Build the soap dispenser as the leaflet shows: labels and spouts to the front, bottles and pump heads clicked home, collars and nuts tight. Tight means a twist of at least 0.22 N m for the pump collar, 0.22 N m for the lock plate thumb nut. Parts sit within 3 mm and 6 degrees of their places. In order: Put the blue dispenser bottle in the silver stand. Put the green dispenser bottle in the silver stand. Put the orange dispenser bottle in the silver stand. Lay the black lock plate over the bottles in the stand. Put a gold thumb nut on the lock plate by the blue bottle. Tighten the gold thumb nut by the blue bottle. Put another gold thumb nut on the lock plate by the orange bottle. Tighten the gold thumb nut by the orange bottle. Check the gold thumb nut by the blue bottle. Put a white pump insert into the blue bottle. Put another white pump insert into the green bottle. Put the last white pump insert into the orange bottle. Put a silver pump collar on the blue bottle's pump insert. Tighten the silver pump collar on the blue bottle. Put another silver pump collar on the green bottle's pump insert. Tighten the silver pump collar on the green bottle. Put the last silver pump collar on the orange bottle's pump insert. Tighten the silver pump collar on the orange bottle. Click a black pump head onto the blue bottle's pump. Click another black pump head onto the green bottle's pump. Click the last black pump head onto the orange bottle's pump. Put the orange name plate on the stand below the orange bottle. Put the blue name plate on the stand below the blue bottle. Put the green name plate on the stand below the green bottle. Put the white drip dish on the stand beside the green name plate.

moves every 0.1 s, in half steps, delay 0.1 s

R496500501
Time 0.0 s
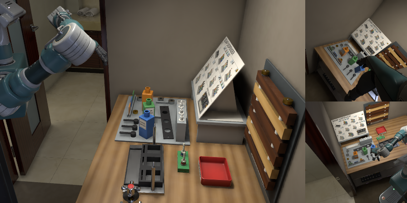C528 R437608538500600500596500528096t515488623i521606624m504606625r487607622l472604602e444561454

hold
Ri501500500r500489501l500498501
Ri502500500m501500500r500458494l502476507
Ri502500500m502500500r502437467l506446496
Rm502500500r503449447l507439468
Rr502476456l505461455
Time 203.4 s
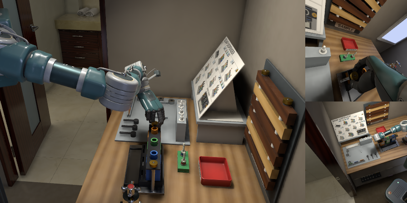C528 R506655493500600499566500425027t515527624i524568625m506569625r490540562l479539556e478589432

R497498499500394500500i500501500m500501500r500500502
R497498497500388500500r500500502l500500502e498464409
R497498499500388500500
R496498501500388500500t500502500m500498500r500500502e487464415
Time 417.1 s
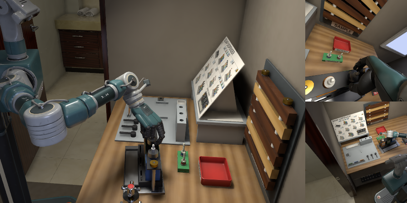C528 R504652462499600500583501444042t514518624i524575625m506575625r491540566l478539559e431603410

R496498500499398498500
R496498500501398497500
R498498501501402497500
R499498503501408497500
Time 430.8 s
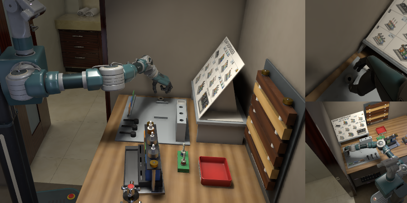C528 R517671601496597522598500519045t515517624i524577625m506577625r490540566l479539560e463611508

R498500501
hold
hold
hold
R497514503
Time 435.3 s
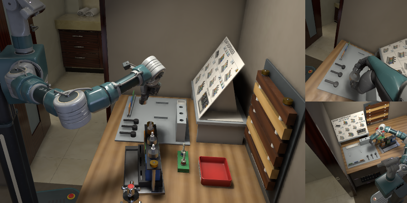C528 R495639512478597503514500599027t515527624i524569625m505569625r490543556l478542551e442607437

R525478386498454501500e513490517
R528488398499458503500e519488527
R525502414498464501500e525494531
R518520440498476501500e520504525
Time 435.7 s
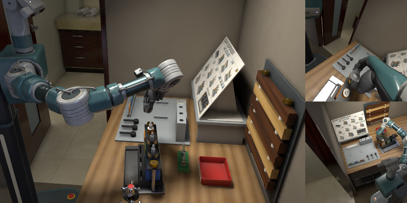C528 R501635488478597496483500599027t515527624i524570625m505569625r490543556l478542551e444605439

R509528467498486501500
R502520489
R499508498
hold
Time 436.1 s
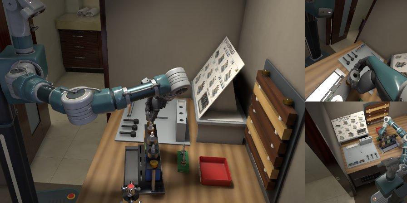C528 R503640481478597494474500596027t515527624i524570625m505569625r490543556l478542551e446607442

hold
R496510501496500501500
R499522503491500505500
R500530504485500510500
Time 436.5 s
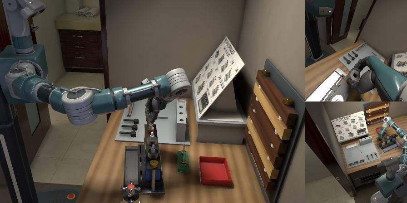C528 R503642481477597492474502596027t515527624i524570625m505569625r490543556l478542551e446607442

R500532506482500509500
R498528507486500508500
R497518503
R496508500496500501500
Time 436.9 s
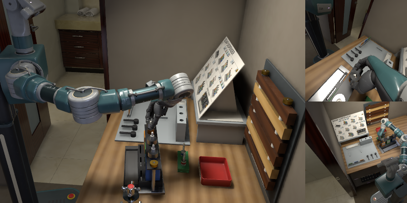C528 R504648481470594481473511596027t515527624i524570625m505569625r490543556l478542551e450609447

R495502498
R495500498
R495498498502500499500
R495498498509500495500
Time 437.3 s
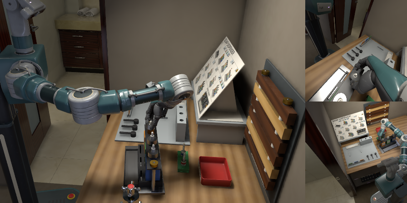C528 R503649481470593481473511596027t515527624i524570625m505569625r490543556l478542551e450609447

R495500498515500490500
R496502500517500489500
R496504501516500492500
R497504503511500494500
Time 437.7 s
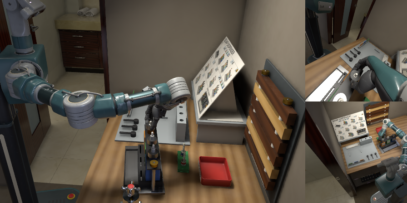C528 R503649480477597492474501596027t515527624i524570625m505570625r490543556l478542551e446611442

hold
hold
hold
R498502501t501517495i499490497m501491497
R499506503t500506499i499497499m500497499
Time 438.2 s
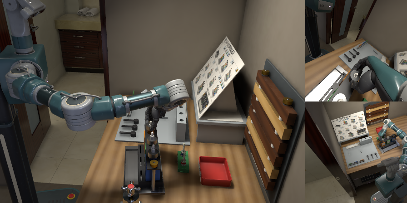C528 R503650481478597494474500596027t515527624i524570625m505570625r490543556l478542551e446611441

R497506503t500499500i500501500m500501500
Ri500502500
Rt500499500i500502500m500502500
Rt500498500i500503500m500502500
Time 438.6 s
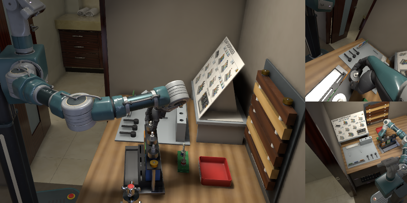C528 R503651481478597494474500596031t514525624i524571625m506571625r490543556l478542551e446612441

Rt500496500i500504500m500504500
R496498501500500496500i500503500
R493494503506500476500t501496500i500501500m500501500r500499502l500499501e472498466
R488492502510500458500t501502500i500498500m501497500r500497510l501497509e448498441
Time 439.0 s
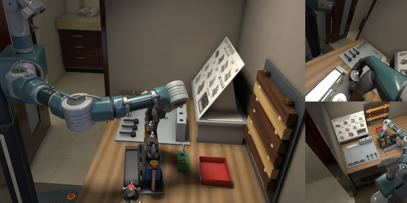C528 R503651481479598494474500596038t514522624i524575625m506575625r490543556l478542551e445612441

R489492500509500467500t501504500i500492500m501496500r500498510e460502455
Ri500496500m501496500e487502488
Rt500503500i500496500m500501500
R500500504t500500501i500501500m500501500
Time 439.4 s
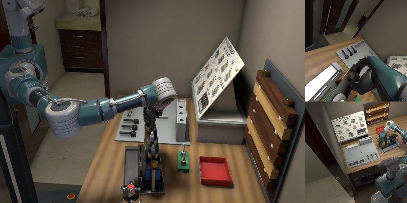C528 R503650481500600499474500596032t515524624i524570625m507572625r490540565l479539559e437611432

Rt500506499i499496499m500497499r500500499l500501499
Rt501514497i499493499m500492498r500500497l501500497
Rt501509498i499495499m500495499
Rt501509498r500500497l501501497
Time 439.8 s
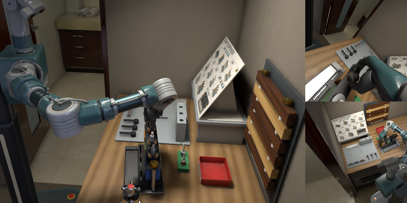C528 R503650481499600499474500596030t515525624i524569625m507570625r490541565l479539558e437611432

Rt501511497i499494499m499496499r500500497l501500497
Rt501514496i499493498m499495498l500500498
Rr500500497l500500498
R497498503500508500500t502515496i499492498m500493498l500500498
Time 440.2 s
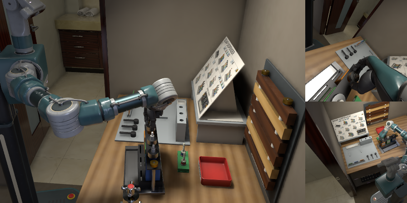C528 R503650481499600499474500596029t515525624i524569625m506570624r490540561l479539555e437611432

R497498503500546500500r500501497l500501498
R496498501499588498500m500494499l500501498
R496498500499606498500r500501498
R496498501500608500500t502519495i499491498m500493498r500501498l500501499
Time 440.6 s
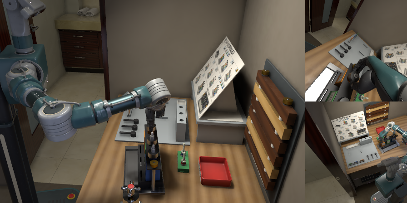C528 R503650481499600499517501599029t515525624i524568625m506569625r490541558l479540552e426612423

R499498503502602499500t502521494i499489497m500491497l500501499
R499500503501594497500r500501499e457490478
R496500501500590500500t503521494m500490497r500501499
R496498501500590500500t503515496i498492498m500493498l500501500
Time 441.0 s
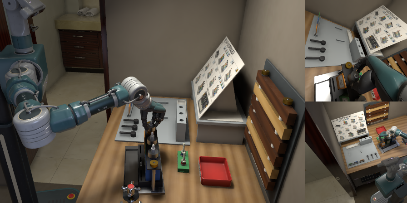C528 R503651481499600500573501568028t514526624i524568625m506569625r490542556l478541551e419611419

R497498503500592500500
R497500503500598500500t503518495i498490498m500492497
R497500503500604500500t502516496i499491498m500493498e547490529
R499500503500608500500t501507498i500496499m500497499
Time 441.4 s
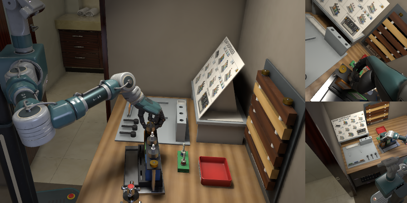C528 R503651482500600500600500496028t515526624i524568625m506569624r490543556l478542551e423609421

R499498503498608501500t500499500i500501500m500501500
R498498501498576501500t500499500m500501500
R496498501498532501500t500499500i499502500m500502500
R496498500501508502500t500498500i500502500m500502500
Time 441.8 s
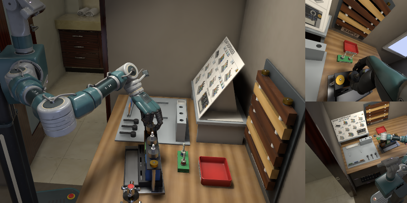C528 R503650482501600500580499440032t514524624i524570625m506571625r490543556l478542551e433608429

R496500500501498502500t500497500i500503500m500503500
R497500503499462503500i500503500m500502500
R497500503498418501500i500502500e443500457
R496500500500396500500t501498500r500499502l500499501
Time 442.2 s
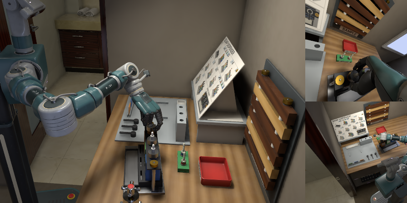C528 R503651482499600499589501454038t514521624i524573625m506574625r490543556l478542551e428608425

R496498500502392499500r500499504l501497503
R498498501502396499500m500501500r500497504l500499503
R501496502501404497500r500499505l501498503
R501498502501408497500r500499504l501499503
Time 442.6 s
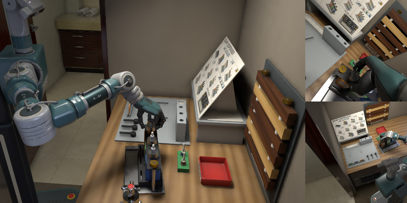C528 R502651481498600499596502529040t515520624i524574625m506575625r490540560l478540554e418610418

R500498500502410499500r500501503l501498503
R498498501502410499500i500501500r500500502l500500502
R498498501501406497500r500500502l500500502
R499498503499402498500r500500502
